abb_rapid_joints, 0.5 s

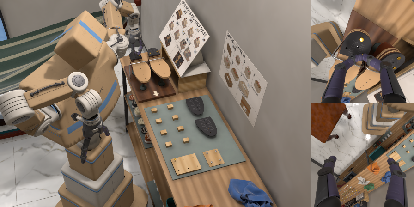R joints 160 30 -117 115 -77 58 77, 278 -241 500, 0 0 -100, 0 100 0, 126, tips 0 -74 146, 0 74 147. L joints 71 137 -122 80 -41 31 -61, -115 670 168, 18 -3 -98, 19 98 0, 0, tips 0 7 145, 0 -5 144. Torso joints 595. Base. Camera 897 -883 1619, -35 61 -72, 86 51 1
T_ROB_R: MoveAbsJ [160.0,29.7,-117.4,115.2,-77.3,57.7,77.0], vmax, fine, tool0;
T_ROB_R: g_MoveTo 126.1;
T_ROB_R: Set_thumb [0.0,-74.4,146.1];
T_ROB_R: Set_index [0.0,73.7,146.7];
T_ROB_L: MoveAbsJ [70.6,136.6,-122.1,79.6,-40.9,30.9,-61.2], vmax, fine, tool0;
T_ROB_L: g_MoveTo 0.0;
T_ROB_L: Set_thumb [0.0,6.8,144.6];
T_ROB_L: Set_index [0.0,-4.5,143.8];
Set_torso [595.2];
Set_base [0.0,0.0,0.0];

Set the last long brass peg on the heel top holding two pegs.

T_ROB_R: MoveAbsJ [160.2,29.7,-117.6,115.0,-77.5,57.8,76.6], vmax, fine, tool0;
T_ROB_R: Set_index [0.0,73.6,146.8];
T_ROB_L: MoveAbsJ [68.7,141.5,-111.7,99.6,-45.1,19.4,-50.7], vmax, fine, tool0;
T_ROB_L: g_MoveTo 21.0;
T_ROB_L: Set_thumb [0.0,18.9,145.9];
T_ROB_L: Set_index [0.0,-18.9,146.7];
Set_torso [594.1];
Set_base [0.0,0.1,0.0];
